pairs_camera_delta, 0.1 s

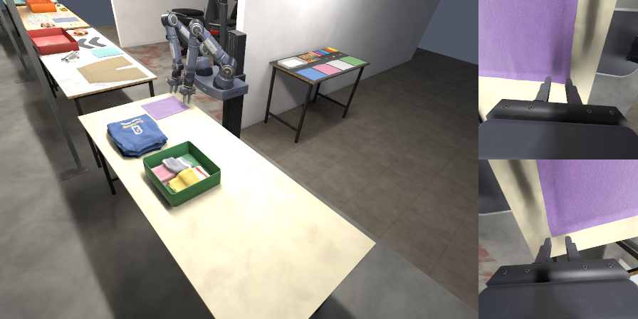R -542 -556 2147, -33 70 63, -75 20 -62, 28. L -407 -441 2016, -21 81 55, 76 -22 62, 28. Base. Camera 1045, 8 -76 -64

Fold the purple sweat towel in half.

R: position x=+4 y=-14 z=-6 rotation rx=-1.2 ry=+2.7 rz=-4.1 grip=+5 | L: position x=+6 y=-15 z=-19 rotation rx=+2.2 ry=+1.9 rz=-2.0 grip=+5 | base forward=+0 left=+0 turn_left=+0.0
